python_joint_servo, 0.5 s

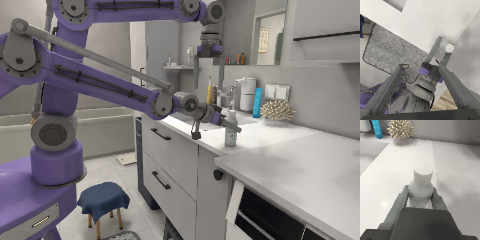R joints -63 51 108 -6 23 -1, 357 609 70, 40 80 -45, 90 -44 0, 41. L joints 55 10 79 6 86 -137, 268 565 222, -1 0 -100, 99 15 -1, 80. Torso joints 288. Camera 614 -134 283, -54 81 -24, 83 56 1
right.servo_j([-1.103, 0.887, 1.890, -0.112, 0.409, -0.014])
right.gripper.move(0.041)
left.servo_j([0.963, 0.180, 1.377, 0.102, 1.497, -2.389])
left.gripper.move(0.080)
torso.move(0.288)

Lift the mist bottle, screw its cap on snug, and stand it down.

right.servo_j([-1.104, 0.888, 1.890, -0.113, 0.409, -0.013])
right.gripper.move(0.056)
left.servo_j([0.967, 0.172, 1.380, 0.101, 1.500, -2.393])
